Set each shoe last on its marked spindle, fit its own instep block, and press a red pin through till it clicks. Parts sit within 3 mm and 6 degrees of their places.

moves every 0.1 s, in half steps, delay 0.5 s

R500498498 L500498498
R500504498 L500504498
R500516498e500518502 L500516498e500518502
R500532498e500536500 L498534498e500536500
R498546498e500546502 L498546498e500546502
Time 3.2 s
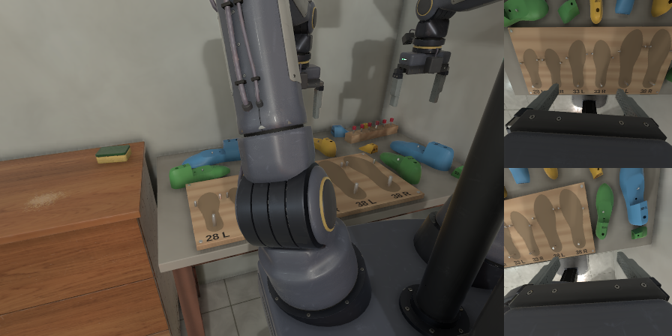C529 R609563446500600500598500521110e632482374 L526566431500600500598500521110e499483361

R498548498e498542502 L500548498e500544502
R500548496e498542502 L500548498e500542502
R500542498e500542500 L500542498e500542502
R500538498e500542500 L498540498e500542500
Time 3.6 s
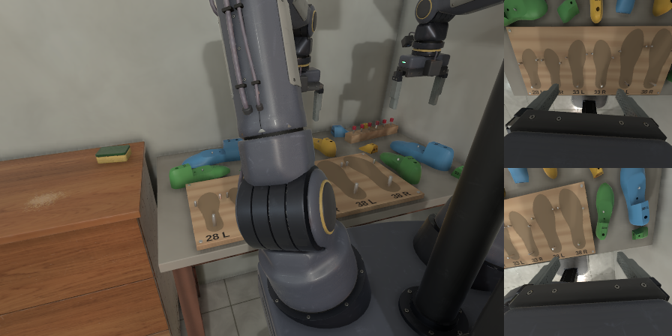C529 R609566446500600500598500521110e632483375 L526569431500600500598500521110e500484362

R500538498e500542500 L500538498e500542500
R498532498e500542500 L500532496e500540498
R498518498e500532498 L500518498e500532496
hold
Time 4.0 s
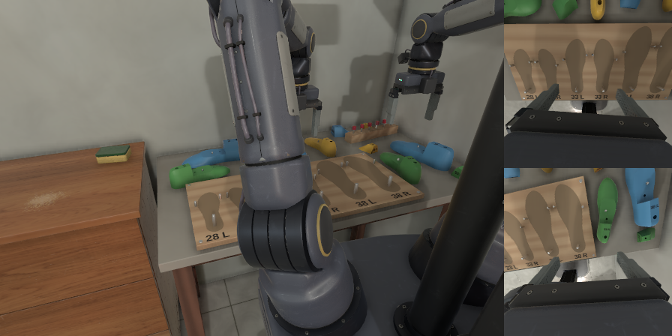C529 R609576446500600500598500521110e632493375 L526580431500600500598500521110e500494362

R500498498
hold
hold
hold
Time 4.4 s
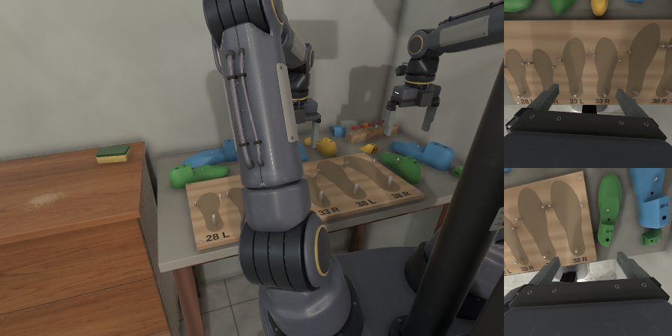C529 R609584446500600500598500521110e632502375 L526588431500600500598500521110e500503362

R489498489500502500500 L486490493500502500500
R473496476500506500500 L471482490500506500500
R449494457500510500500 L445478485500510500500
R429496444500514500500 L427482479500514500500
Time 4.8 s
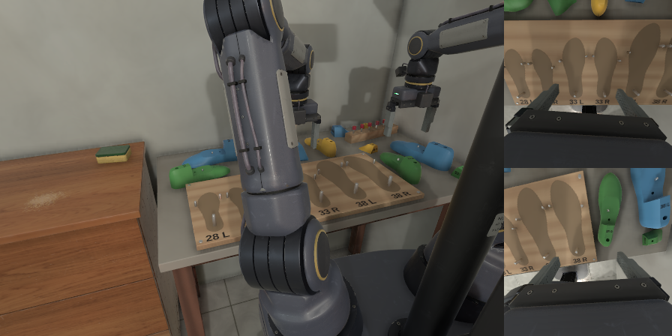C529 R609584446500600500598500521110e632504374 L526588431500600500598500521110e500504361

R422498437502516500500 L417488475502516500500
R424500439500516500500 L419496475500516500500
R443498454500512500500 L439498482500512500500
R464500472500508500500 L461500490500508500500
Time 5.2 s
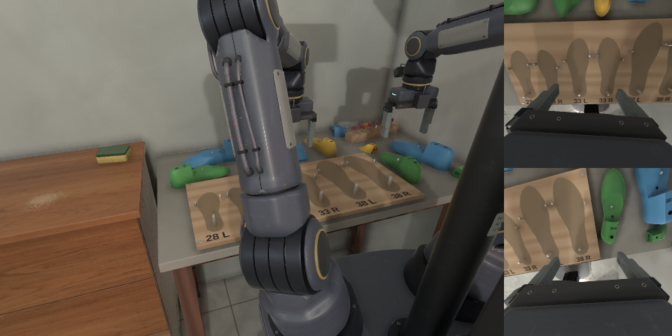C529 R605584442500600500598500518110e632503373 L521586430500600500598500518110e498504359

R485500485 L482500495
hold
hold
L502498498
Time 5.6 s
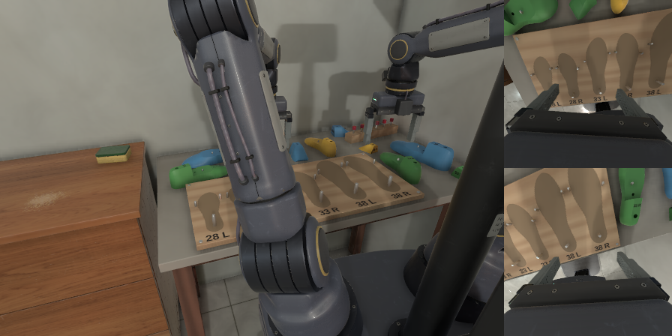C529 R589584430500600500600500507110e632502369 L505584425501600500600499507110e491503352

R500498498
L502498496
R500496496 L502498496
hold
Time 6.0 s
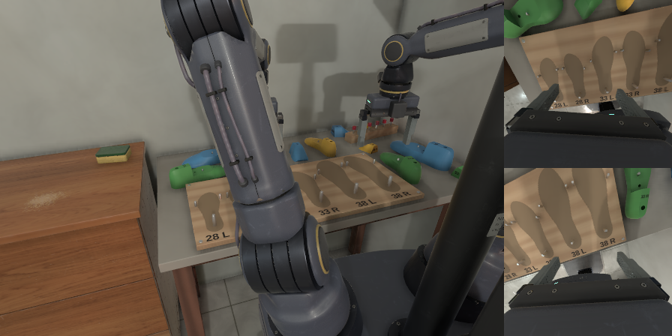C529 R585584427500600500600500504110e632502369 L501584424501600500600499504110e489503350

hold
L500498498
hold
B502497505
B507489518
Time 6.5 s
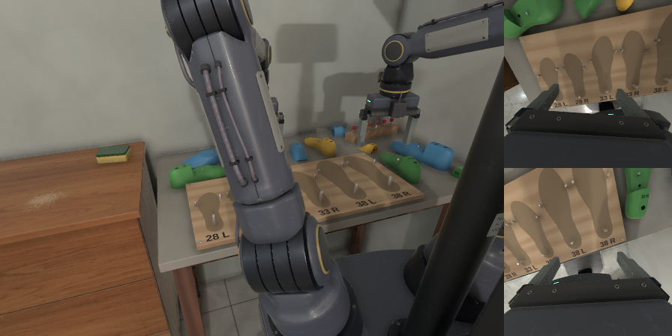C529 R585583427500600500600500504110e632502368 L501584424500600500600500504110e489503350

B513477536
B519468550
B523462559
B524462560
B521467553
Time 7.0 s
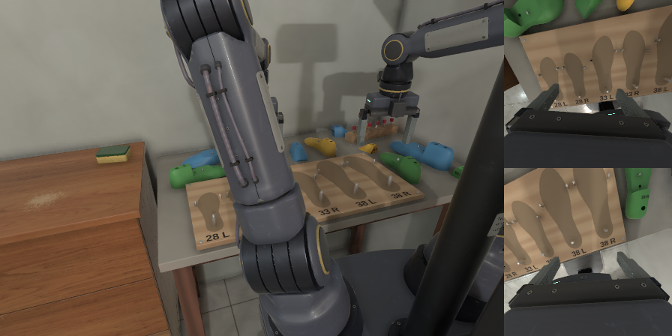C529 R585583428500600500600500505110e632502369 L501583424501600500600499505110e490503349

B515476539
B508486523
hold
hold
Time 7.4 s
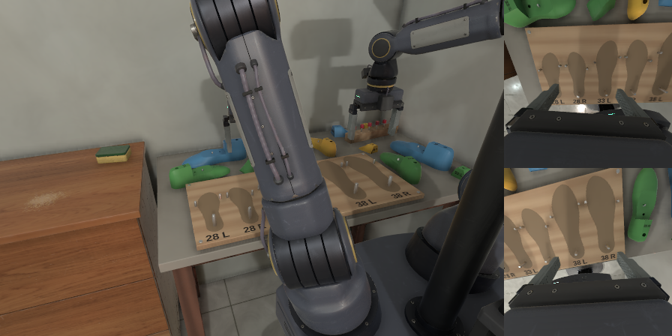C529 R581583442500600500598500521110e636502388 L498584425500600500598500521110e498503349

hold
hold
hold
hold
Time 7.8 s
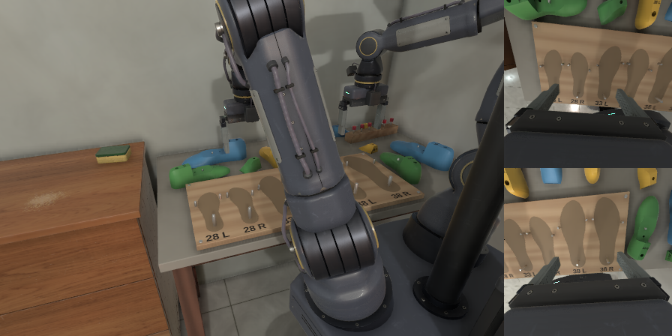C529 R577583451500600500595500531110e637502406 L497584425500600500595500531110e505503350

hold
L497498510502492500500
L492498526502482500500
L483500551504468500500
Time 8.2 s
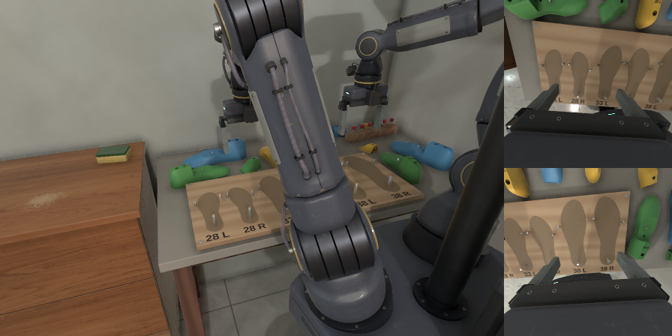C529 R577583450500600500595500530110e637502406 L496584425500600500595500530110e504503350

L475500575506452500500
L468500594508438500500
L465498610512430501465
L463500612512428499500
L461502616512426497500
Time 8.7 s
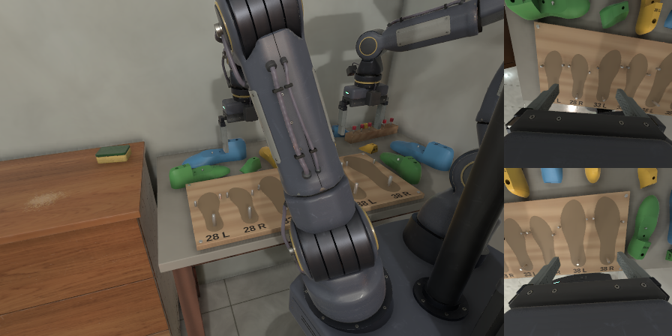C529 R577583450500600500595500530110e637502406 L496583428500600501593499537110e505503352

L461512614512428495500
L463526614514426493500
L463546608514430493500
L466562602512434493500
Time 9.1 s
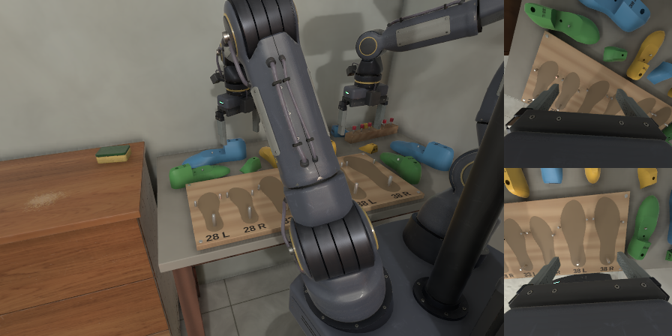C529 R577583450500600500595500530110e637502406 L489583447499600506569496572110e505508369

L471568582510446495500
L478564561510462495500
L488544533508478497500
L493528514504490500500
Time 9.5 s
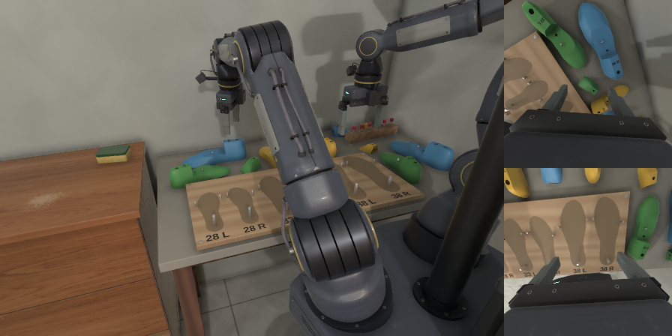C529 R577583450500600500595500530110e637502406 L480586473497599513520488597075e506521391

L498510504
hold
L500500498500500500500
hold
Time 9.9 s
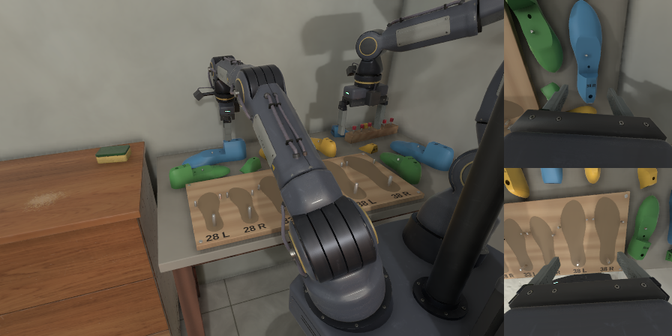C529 R577583450500600500595500530110e637502405 L475600491495598519480481596075e504542407

L500498496
hold
L500500498
L500514498
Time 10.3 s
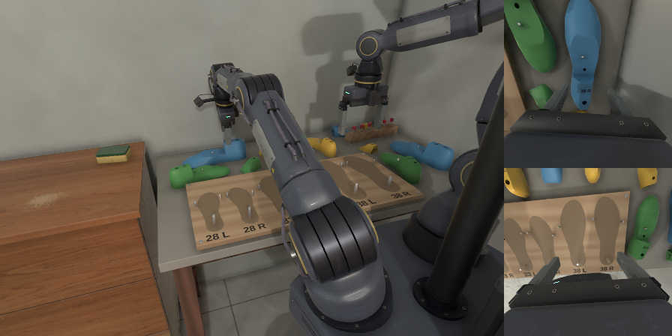C529 R577583450500600500595500530110e637502405 L473604494495598520476479595075e504545408

L500528498
L500542498
L500552498
L500556496
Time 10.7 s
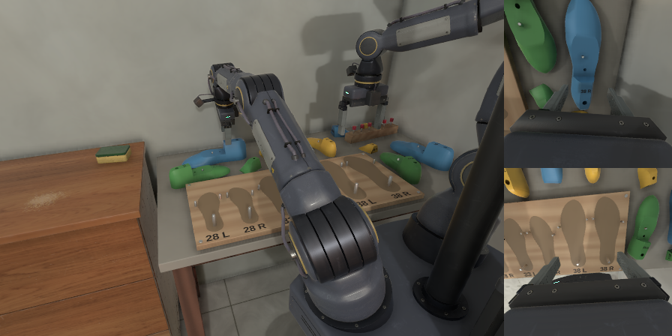C529 R577583450500600500595500530110e637502405 L473604493495598520475479595075e504545408

L500550498
L502540498
L502526498
L500510498
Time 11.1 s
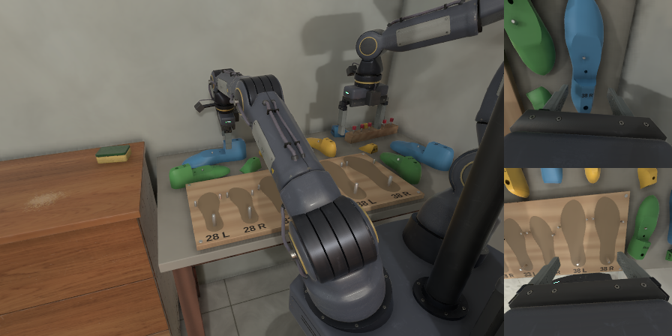C529 R577583450500600500595500530110e637502405 L473610494495598520476479595075e504546409

hold
hold
hold
hold
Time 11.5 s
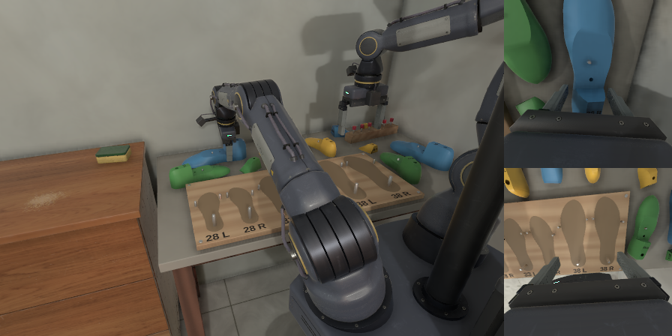C529 R577583450500600500595500530110e637502405 L473621494495598520475479595075e503548410

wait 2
L498498496
hold
L500498498
hold
L500498498500500498460
L500498498502500498460
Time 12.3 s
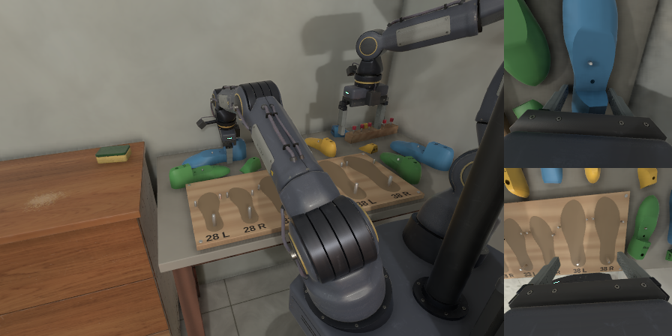C529 R577583450500600500595500530110e637502405 L473623494495598520475479595075e503549410

L500498498502500500460
hold
hold
L500500498500500500460
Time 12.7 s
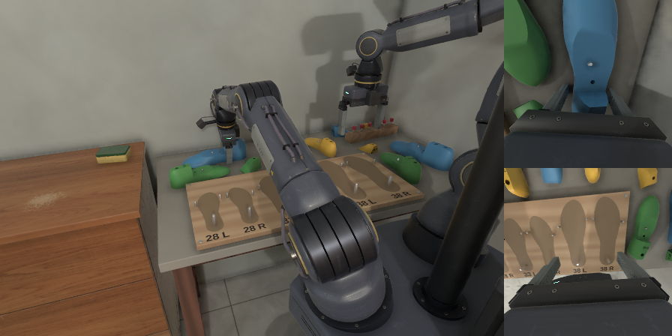C529 R577583450500600500595500530110e637502405 L473623493495598520475479595075e503549410

L500498498500500500490
R506498500 L500490498500500500490
R512498503 L502480496500500500490
R522498505 L508456495500502500500
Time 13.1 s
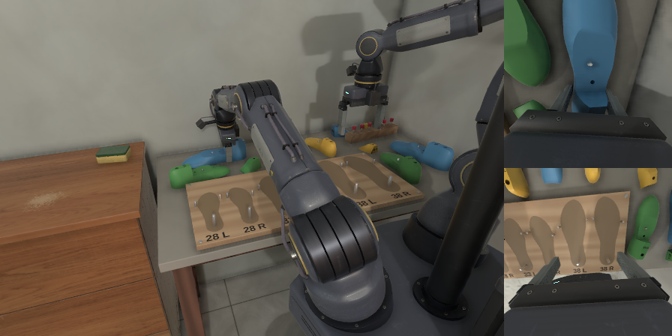C529 R577583450500600500595500530110e637502405 L473622494495598521475479595058e503548409

R532500508500498500500 L519434491500506502500
R545500513 L541424483500514502500
R555498517500498500500 L564430474500522502500
R563498520500496500500 L588450465502530502500
R571498524500496500500 L603468458500536502500
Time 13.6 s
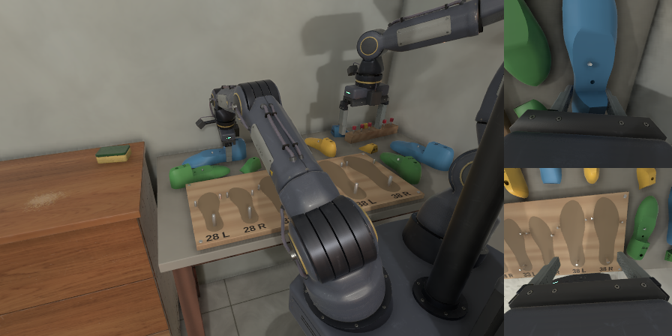C529 R578583451500600500595500531110e638502405 L473622493496598520475479595058e503548409

R573498525500496500500 L611482455500538500500
R571498524 L609490457500538500500
R573498525502496498500 L613496455500540502500
R575500525502496498463 L611494455500540502500
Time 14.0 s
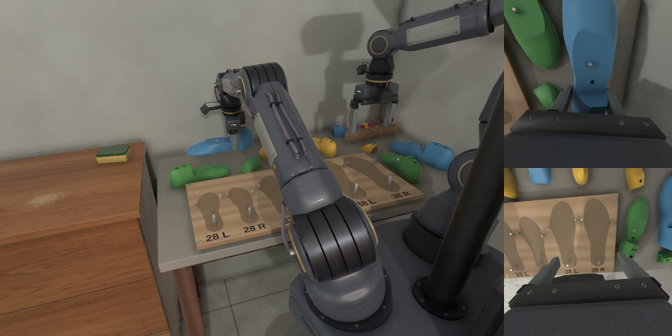C529 R587583454500600500595500532110e642502402 L482608490498598521485479597058e507537404

R573500525500496500500 L609494455500538500500
R573500525500496500500 L611494453500540500500
R571502524 L609494455500538502500
R573508525500496498500 L611494455500538500500
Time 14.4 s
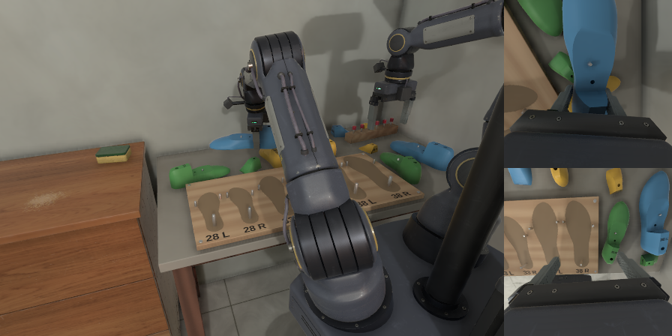C529 R602583460500600500594501534110e646503398 L505605481503598521512479597058e514523395

R573516525 L611494455500540500500
R569524524502496500500 L607494455502538502500
R569534524502496500500 L607494455502538500500
R569542522 L609494453500538500500
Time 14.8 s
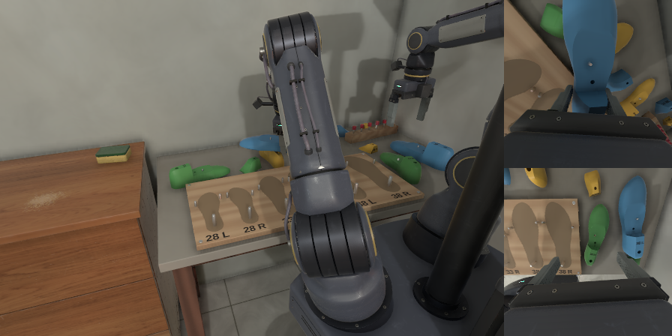C529 R618584465500600500593501538103e647503396 L529605472509598519541479589058e519516389

R563548520500498498500 L609494453500538500500
R553548517500496498500 L609494453502538500500
R541544513 L605494454502538500500
R531538510 L597496458502536500500
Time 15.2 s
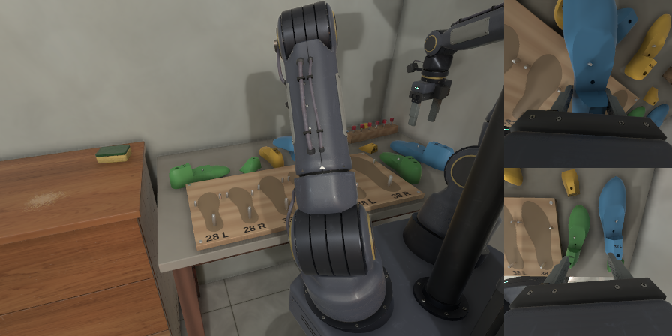C529 R634587471500600500592500540073e646503398 L554605462514598516565479573058e526513386

R520526505 L576500467502528500500
R508518500 L556506475502520500500
R502510498 L529510486500510500500
R500504498 L510512495500504500500
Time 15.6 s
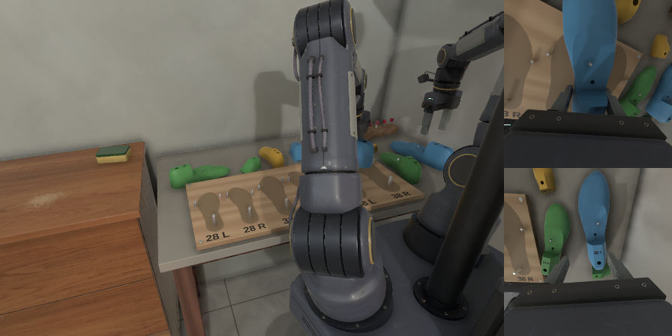C529 R648598476500600499591500542073e643504406 L578605453518598511584479551058e533512385

L502506498
hold
L498494498504500500500
hold
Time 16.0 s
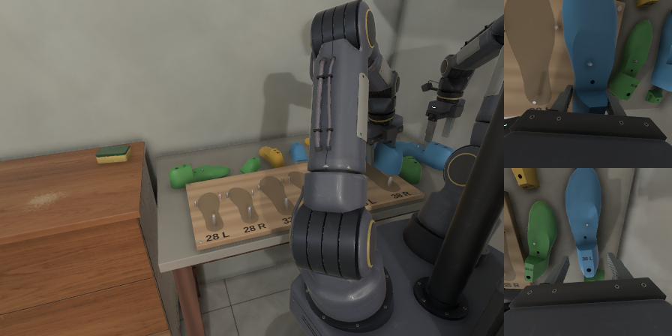C529 R653604478500600500590500543073e642505412 L596606446520598507593479531058e540514386

hold
hold
hold
R498498496
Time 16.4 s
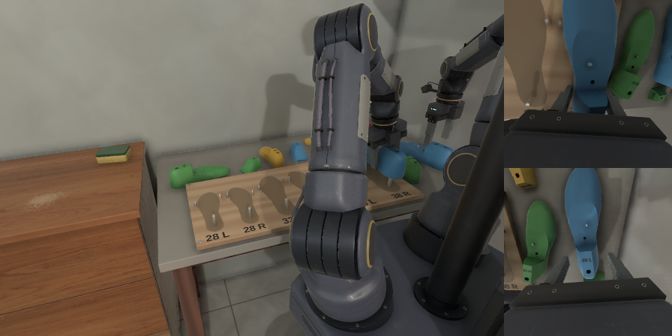C529 R653605478500600500590500543073e642505412 L597608445520598506593480529058e541515388

L498496498
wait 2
L498494498
hold
R498506498 L498496498
R496520498502498500500 L498500498500500500500
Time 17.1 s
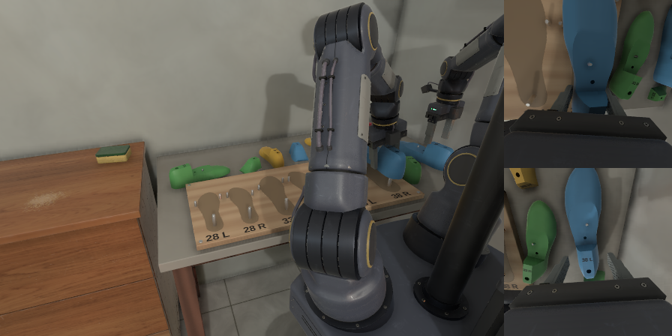C529 R653605478500600500590500543073e642505412 L597608445520598507593479529058e541515387

R496536498 L498504498
R498548498 L498504498500500500500
R498554498 L498504498
R498556498 L498504498
R498546498500500500500
R498530498 L498498498
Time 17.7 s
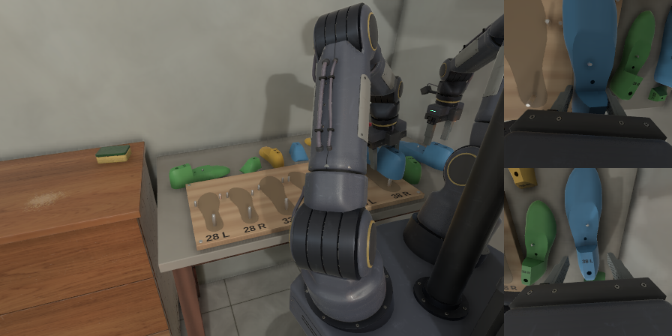C529 R652607478500600500590500543073e642506413 L597609445520598506593479529058e541515388

R500516498
hold
hold
hold
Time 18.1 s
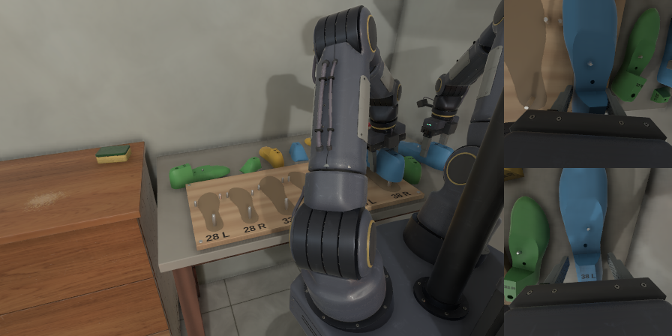C529 R652619478500600500590500543073e641509420 L597611445520598505593480529058e542516389

L500506498
L500518498
L498524498
L498522498
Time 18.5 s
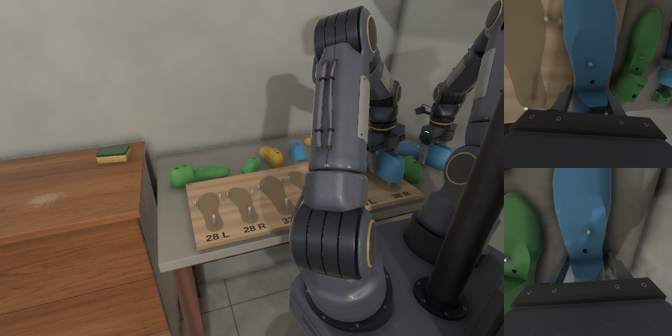C529 R652624478500600500590500543073e640510424 L597612445520598505593480529058e542516389

L498516498
L498508500
hold
hold
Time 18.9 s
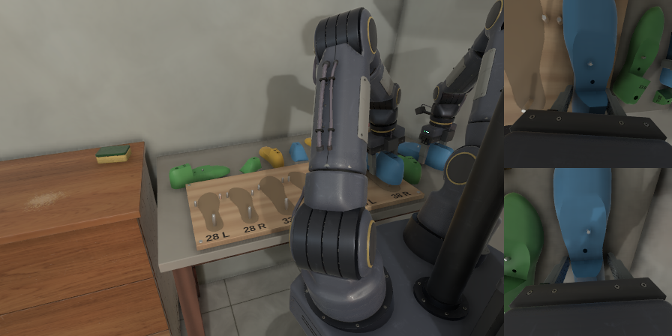C529 R652624478500600500590500543073e640510424 L597614445520598506593480529058e542517390

R498500498
hold
L498494498502500500500
hold
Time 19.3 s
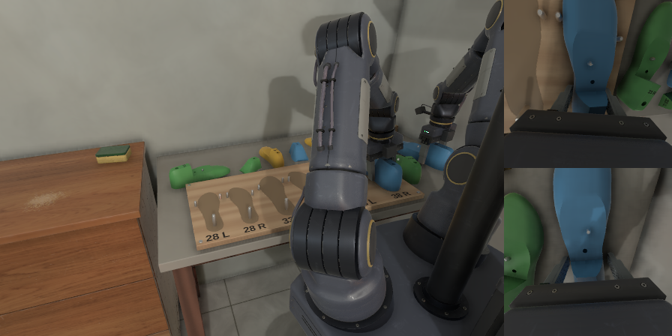C529 R652624478500600500590500543073e641510424 L597619445520598506593479529058e543518391

hold
hold
R500498498500500500460 L500498498500500500514
R500498498500500500460
R500498498500500500460
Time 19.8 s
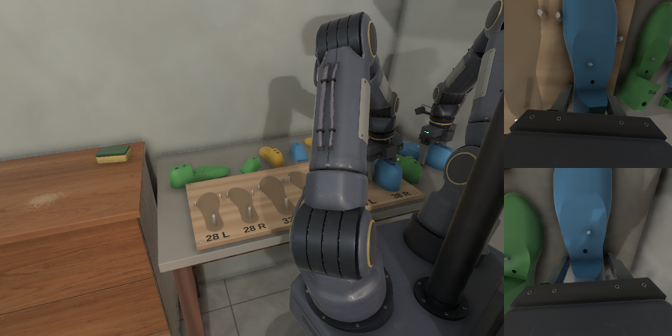C529 R652624478500600500590500543073e640510424 L597619445520598506593479529058e543518391

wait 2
R498498498500500500460
R498498498500500500490
R498498498500500500490 L498494498
R500498498500500500490 L498484498
L498466498
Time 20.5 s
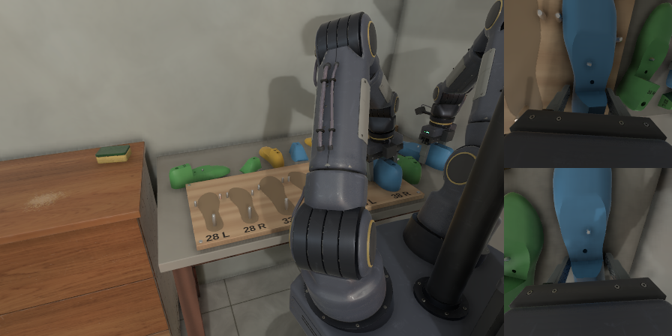C529 R652624478500600500590500543059e640510424 L597618445520598506593479529072e543518391

L500448498
R498496498 L500432498
R498494498 L498426498
R498480498 L496436498
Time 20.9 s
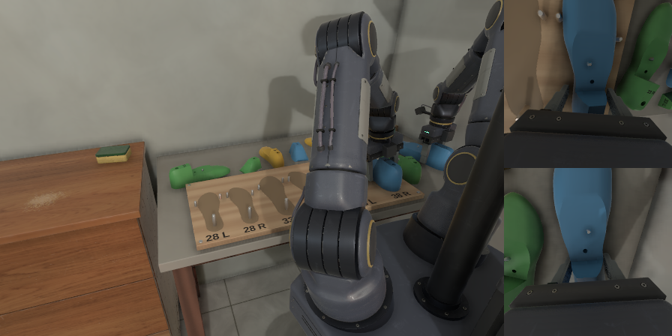C529 R652624478500600500590500543056e640510424 L597618445520598506593479529072e543518391

R494462496 L494452500
R479438489 L482472507498500502500
R459416479504502500500 L461488516498500504487
R434408466502504500500 L436496528500498504500
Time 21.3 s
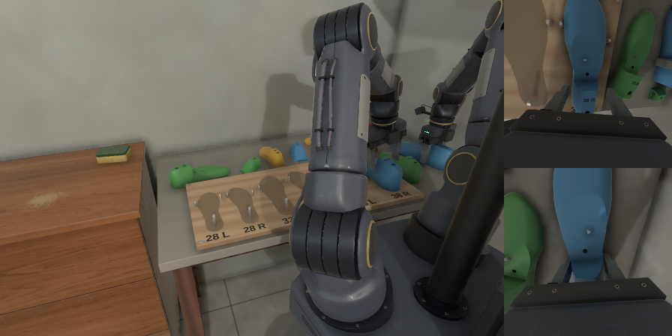C529 R652624478500600500590500543056e640510424 L597606445520598506593479529072e541515387

R409412452502504502500 L414498537500498506500
R395432445502504502500 L401500544498498506500
R389450443500504502500 L395500548498498508500
R389470443500506502500 L393500549498498508500
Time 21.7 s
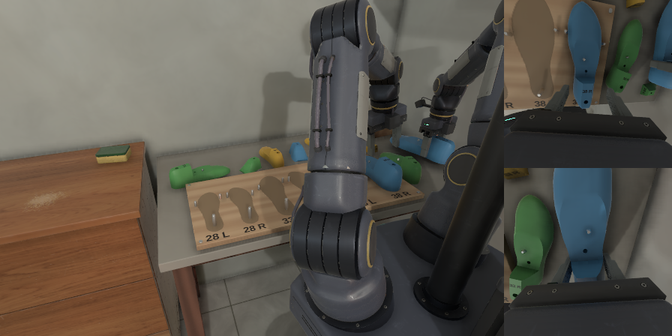C529 R649615477501600499590500543056e641508419 L594597446519598505594480529072e539512384

R387484441 L391500549498498508500
R387492441500504500500 L391500549500498508500
R385496441500506500500 L391500549500498508500
R389496443502506502500 L395500548498498508500
